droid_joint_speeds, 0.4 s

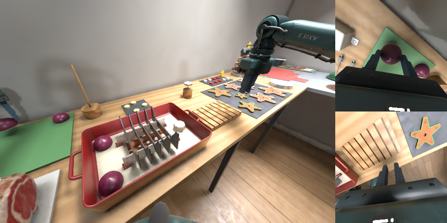R joints 123 43 -112 64 -69 101 3, 540 -355 150, 0 1 -100, 25 -97 -1, 18. L joints 115 60 -114 43 -80 98 -147, 481 604 69, 0 -1 -100, 79 -61 0, 56. Torso joints 253. Base. Head -3 34. Camera 118 -5 340, 82 -5 -56, -5 -100 0

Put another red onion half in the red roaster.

[0.00, -0.01, 0.00, -0.01, 0.00, 0.01, 0.00, 0.84, 0.42, 0.10, -0.01, 0.70, 0.01, 0.26, 0.71, 0.52, -0.003, 0.000, 0.000, 0.000, 0.00, 0.00]
